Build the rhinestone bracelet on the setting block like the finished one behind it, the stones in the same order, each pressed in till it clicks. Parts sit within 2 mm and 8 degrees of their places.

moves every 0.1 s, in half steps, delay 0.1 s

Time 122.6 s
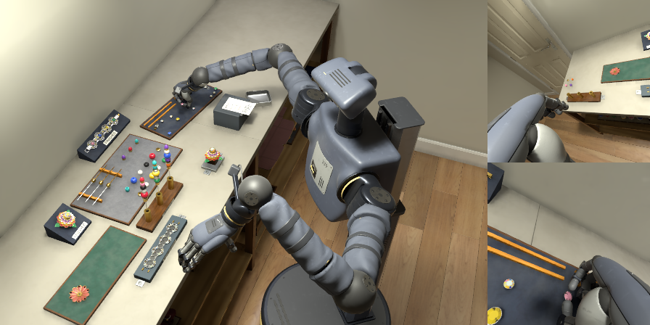C544 R440855700498600503430496572005t517533606i518562608m507543575r490540566l478539560e536783682 L482764444500600500596500528096t515512623i521394624m504394625r487393622l472396602e563762417

Ri500495500
Rt500498500i500498499m500500499
Rt501500498i501497497m500500497r500500498l501500498
Rt501502498r500500497
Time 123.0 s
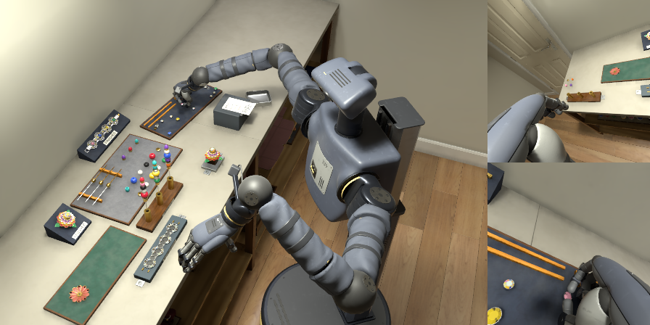C544 R440855700497600503430496572003t517533606i518558608m507543574r490540566l478539560e536783682 L482764443500600500596500528096t515512623i521394624m504394625r487393622l472396602e563761417

Rt501504498i501497499m500500497l501500497
Rm500500497r500500497
Rt500503499i500496499m500500497r500500497l500500498
Rm500500497r500500497l500500498
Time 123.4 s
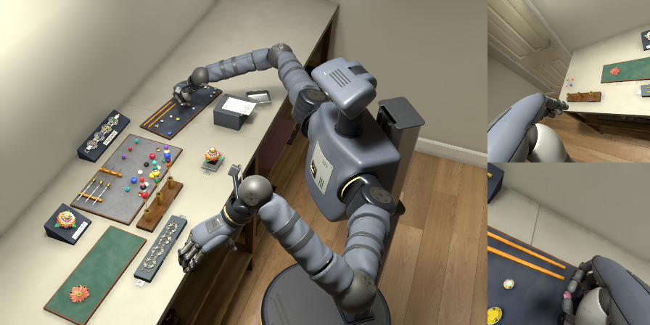C544 R440855700497600503430496572002t518534606i519559608m507544570r491540562l479539556e536783682 L482764443500600500596500528096t515512623i521394624m504394625r487393622l472396602e563762417

R500498500m500500497r500500497l500500498
R500494500
R499484498m500500497r499501498l500501498
R499472494
